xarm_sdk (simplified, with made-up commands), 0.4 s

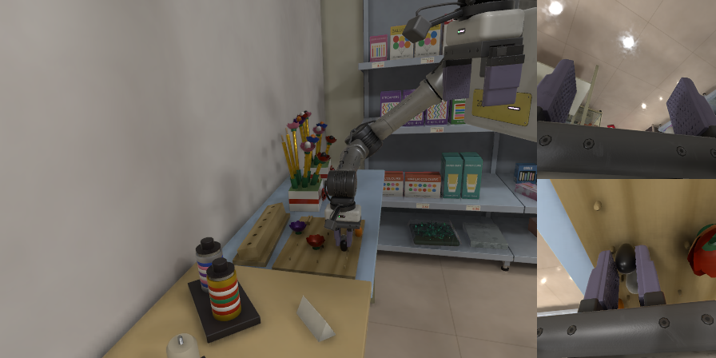R 463 -43 43, 0 0 -100, 94 -34 0, 21. L 342 327 466, 0 0 -100, 0 -100 0, 94. Base. Camera 644 832 525, 2 -95 -30, -100 1 -9
right.set_servo_cartesian([463.2, -43.3, 42.6, -179.9, 0.1, 69.9])
right.set_gripper_position(186)
left.set_servo_cartesian([341.9, 327.2, 466.1, 180.0, 0.0, 0.0])
left.set_gripper_position(850)
base.move(0.0, 0.0, 0.0)

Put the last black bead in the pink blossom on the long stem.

right.set_servo_cartesian([462.7, -56.4, 81.2, -179.8, -0.3, 69.9])
right.set_gripper_position(162)
base.move(-0.2, 0.1, 0.0)
